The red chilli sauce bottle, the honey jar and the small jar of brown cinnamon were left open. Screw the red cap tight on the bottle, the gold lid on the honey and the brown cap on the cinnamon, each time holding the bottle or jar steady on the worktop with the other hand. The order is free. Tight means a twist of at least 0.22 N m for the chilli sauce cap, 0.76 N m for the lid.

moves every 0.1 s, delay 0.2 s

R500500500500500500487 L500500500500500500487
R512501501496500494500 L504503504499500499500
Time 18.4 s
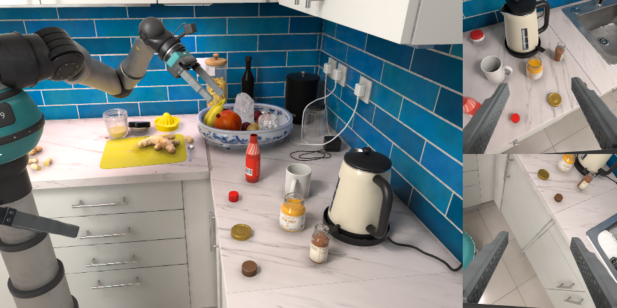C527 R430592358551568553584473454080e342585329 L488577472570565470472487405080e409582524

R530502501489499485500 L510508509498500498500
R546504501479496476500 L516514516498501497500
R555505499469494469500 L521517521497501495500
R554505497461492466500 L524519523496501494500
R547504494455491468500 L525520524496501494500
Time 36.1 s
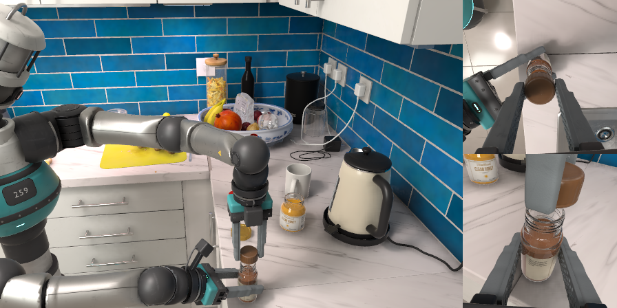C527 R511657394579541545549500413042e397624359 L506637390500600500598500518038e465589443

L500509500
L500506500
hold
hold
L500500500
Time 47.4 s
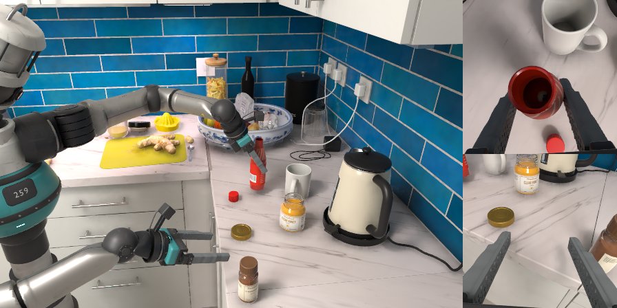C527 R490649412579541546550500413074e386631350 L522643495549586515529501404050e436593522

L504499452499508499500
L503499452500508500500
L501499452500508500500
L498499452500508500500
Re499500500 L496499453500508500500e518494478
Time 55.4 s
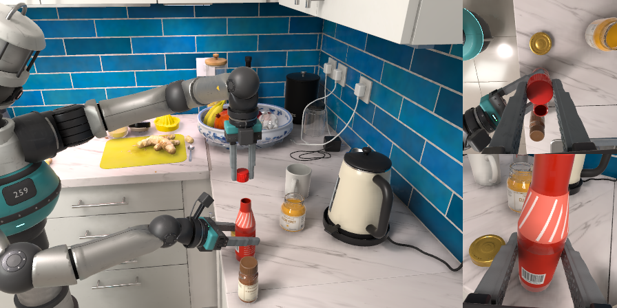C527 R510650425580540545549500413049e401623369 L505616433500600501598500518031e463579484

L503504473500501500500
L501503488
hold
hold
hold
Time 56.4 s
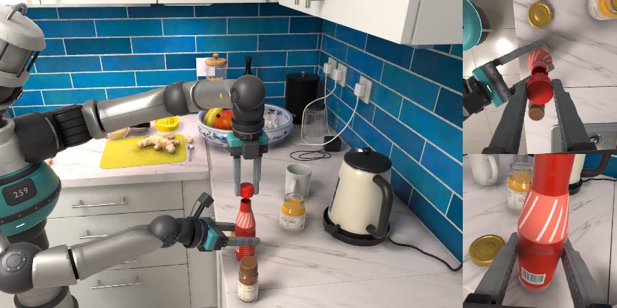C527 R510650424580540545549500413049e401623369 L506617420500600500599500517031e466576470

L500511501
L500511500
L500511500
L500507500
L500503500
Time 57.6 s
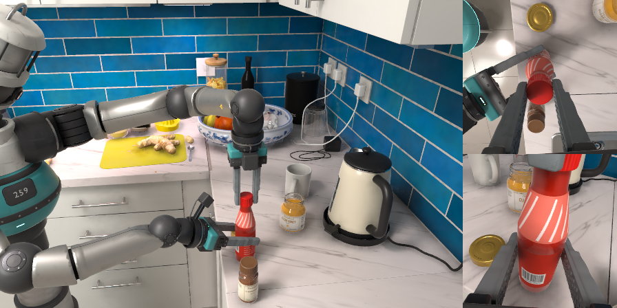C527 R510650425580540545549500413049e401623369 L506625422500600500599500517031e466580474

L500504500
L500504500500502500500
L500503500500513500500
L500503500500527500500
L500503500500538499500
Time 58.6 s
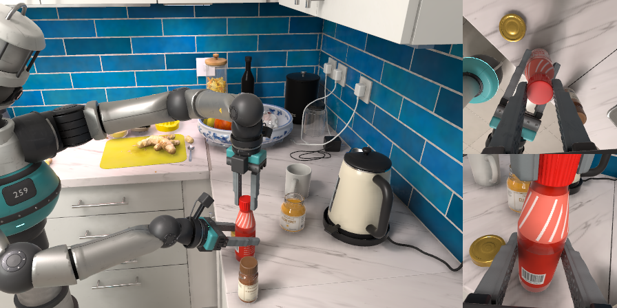C527 R510650424580540545549501413049e402623369 L506627422500600500586500449031e466581474

L501504501501548500500
L501504501501548499500
L501503501501547499500
L501503500501548500500
L501504500501548499500
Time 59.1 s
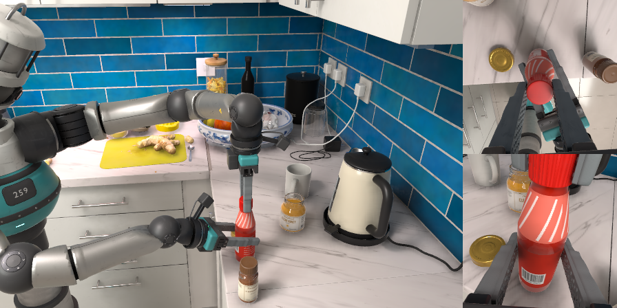C527 R510650424580540545549501413049e401623369 L506627422500600499506499400031e466582475

L501504500500548499500
L501503500500548499500
L501503500501548499500
L501504500501549499500
L501503500500548499500
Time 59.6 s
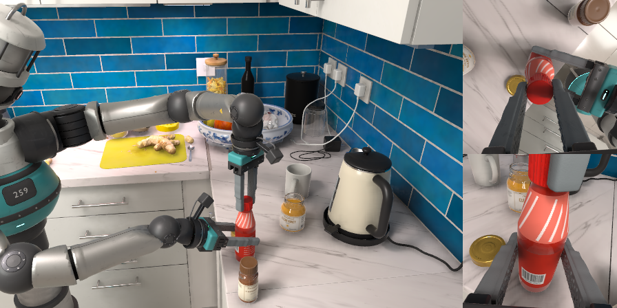C527 R510650424580540545549501413049e401623369 L506627422500600499426499433031e466583474

L501504500500548499500
L501504499500548499500
L501504499500548499500
L501503499500548499500
L501503499500548499500
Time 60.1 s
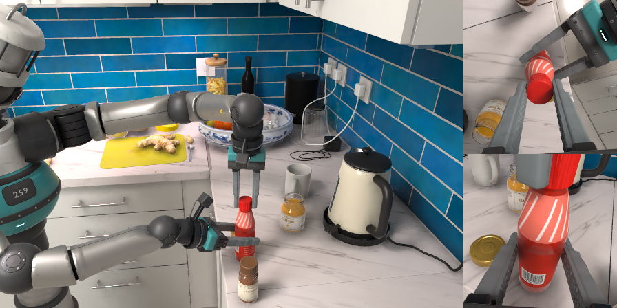C527 R510650424580540545549500413049e401624369 L506627422499600500401499515031e466584474

L501503499500548499500
L500503499500548499500
L500503499500543499500
L500503499500536500500
L500503499500528500500
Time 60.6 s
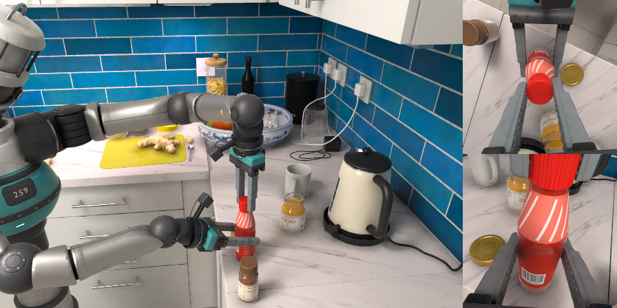C527 R510650424580540545549500413049e401624369 L506628422500600500449500586031e466584474

L500503499500521500500
L500503499500512500500
hold
hold
R500500500499499500525
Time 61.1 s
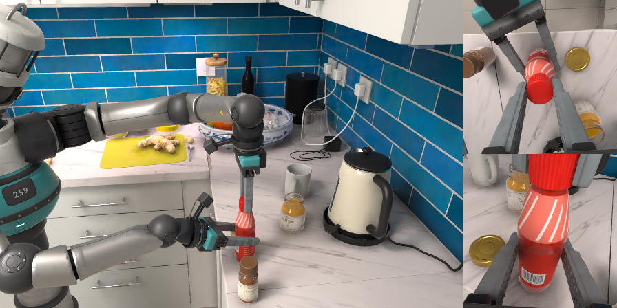C527 R510650424580540544548500412049e401624369 L506628422499600501483499599031e466584473

hold
hold
R500501500
L500503500499500500500
hold
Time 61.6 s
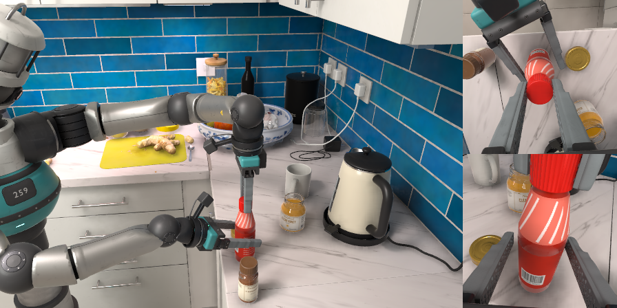C527 R510650425580540544549500413071e401623369 L506628422499600501484499599031e466584473

R498500499
R489497493
R477493486
R467489478
R461485474500502500500 L502502500
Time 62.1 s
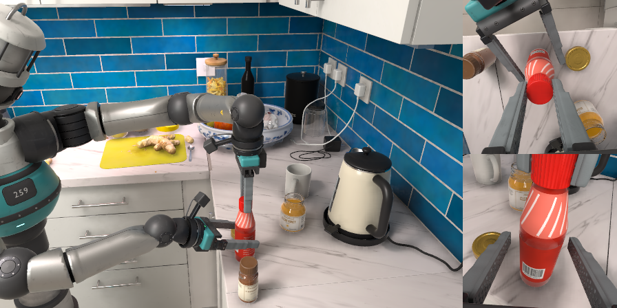C527 R508650424580541544549499413074e400624367 L506628422499600500485500599031e466584474

R461482470500505500500 L509494505500496500500
R463479468501508501500 L518486511500491500500
R466477467501509501500e472503474 L528486517499485499500
R469477468500509500500e475500477 L533492524500481499500
R478482474500508499500e481500484 L530497532500480499500
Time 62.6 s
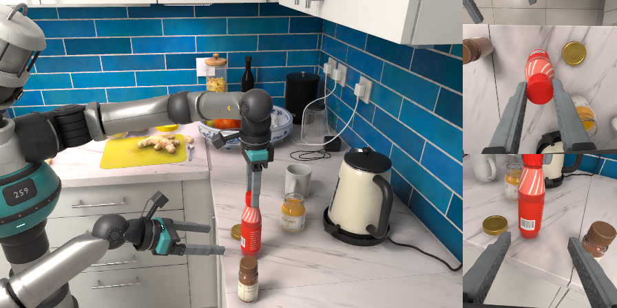C527 R488641409583541539543499410074e384631349 L510625424499600500479499598031e466583472

R485489483501506500500 L522499539500481499500
R492494493 L507499544500484500500
L495499546500487500500
L488499545500490500500
L485499544500491500500
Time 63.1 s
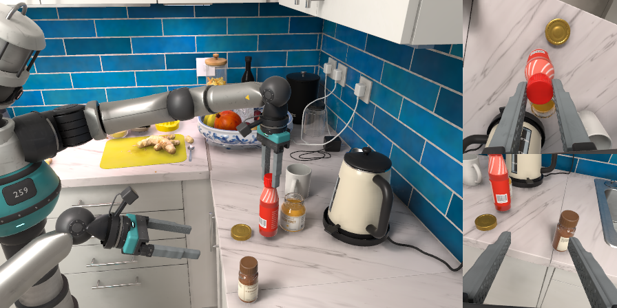C527 R477633398587541529531500405074e375631342 L522623444500600500445500584031e466581474

L484499544500491501500
R500500500 L484499544500491501500
L484500544500491501500
L485501542500491500500
L488505535500493500500
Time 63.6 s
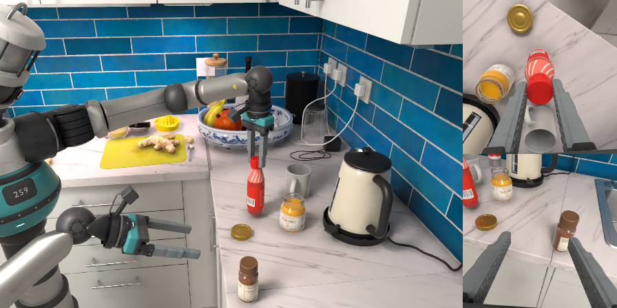C527 R477633398587541529532500405074e376631342 L514623469500600500432500573031e459585497

L491508525500495500500
L495510513
R500500499 L499509504
L500505500
hold
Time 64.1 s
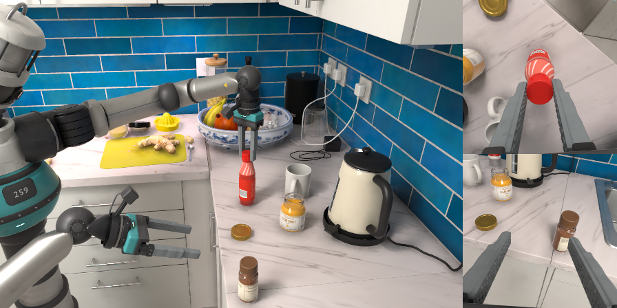C527 R477633398587541529531500405074e376631342 L509627483500600499425500566031e451588509

hold
L500499500
hold
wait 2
R500500500500500500506 L500500500500500500540
L500500500500500500540
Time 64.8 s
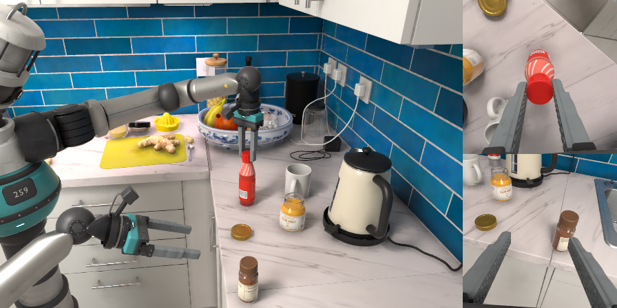C527 R477633397587541529531500405074e375631342 L509627482500600499425500566031e450588509

L500500500500500500540
L500500500500500500537
hold
hold
hold
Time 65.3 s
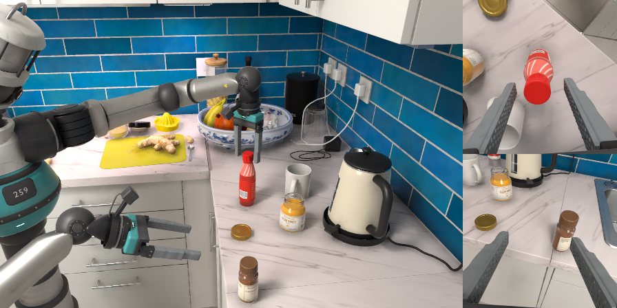C527 R477633397587541529531500405080e376631342 L509627482500600499425500566061e450588509

hold
hold
L500488499500499500500
L501473498500496500500
L506473487499480497500
L511483474497461495500
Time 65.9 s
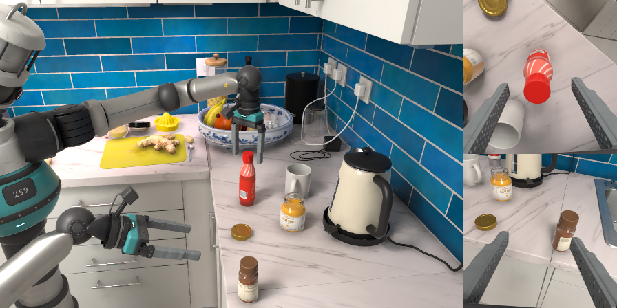C527 R477633398587541529531500405080e376631342 L509626482500600499425500566080e451588508

L514495466494450493500
L515504465492448493500
L515511468491447493500
L516514471490447492500
L518517476488448491500
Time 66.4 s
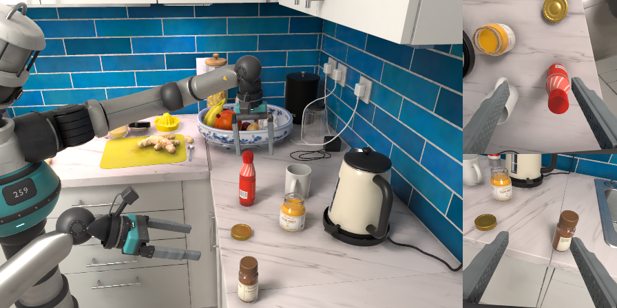C527 R477633397587541529531500405080e376631342 L515619469511599496401511503080e455586503

L518520480486449490500
L519523484485450489500
L520525487484450488500e497505502
L518522490484457489500
L514517493485467490500
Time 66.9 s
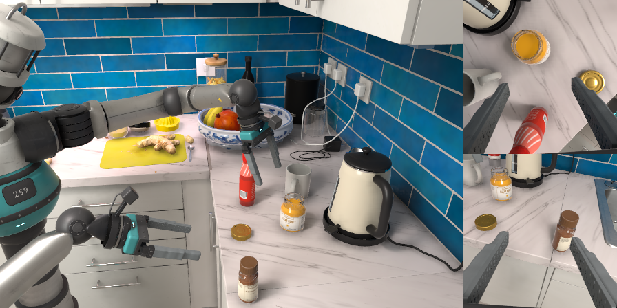C527 R477633397587541529531500405080e376631342 L523627457530595495436516424080e455589502

L508511496491480494500
hold
R500500500 L501500499499499499500
hold
hold
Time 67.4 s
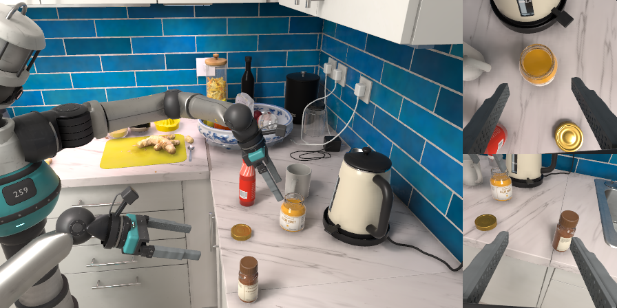C527 R477633397587541529531500405080e376631342 L531636453547588498493502400080e455591503

L507512501500499500500
L516525502499498501500
L521537501
L523540500
L518534499500500499500
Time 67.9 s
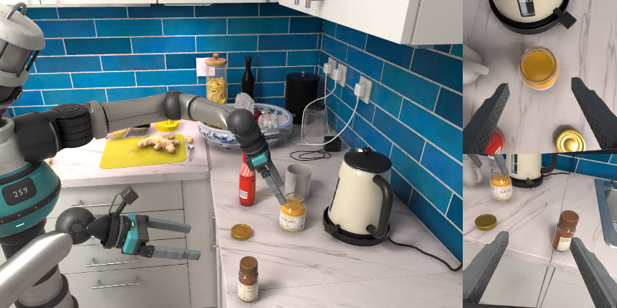C527 R477633398587541529531500405080e376631342 L534642454547588498494500400080e456592501

L514525499
L510517500
L507513500
L504507500
L501502500
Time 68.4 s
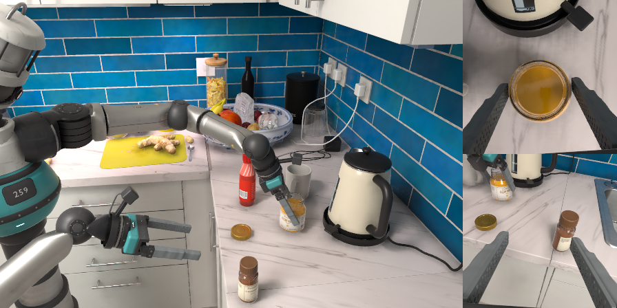C527 R477633398587541529531500405080e376631342 L543658453547588497495500400080e460597494

hold
hold
L500500500500500500460
L500500500500500500460
L500500500500500500460
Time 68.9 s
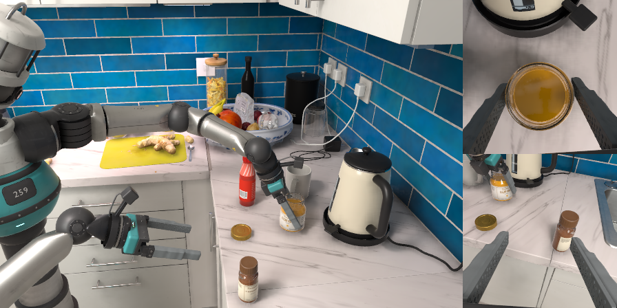C527 R477633398587541529531500405080e376631342 L544659453548588497494500400080e460598493

L500500501500500500460
L500499499500500500490
L497493493500501500490
L493488483500502500490
L490492471500502500500
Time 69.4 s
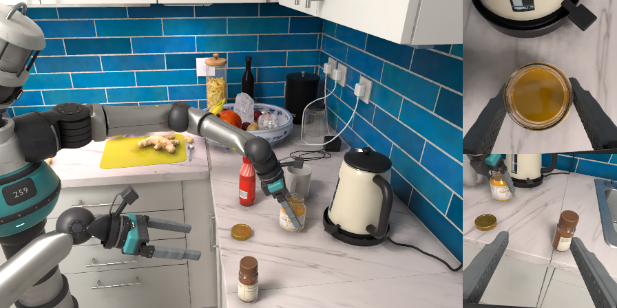C527 R477633398587541529531500405080e376631342 L544659453548588497494500400070e460598493

L486501464500503500500e505499489
L484508461500504500500e505500488
L484510461499504500500
L481509462499504500500
L477510463500504500500
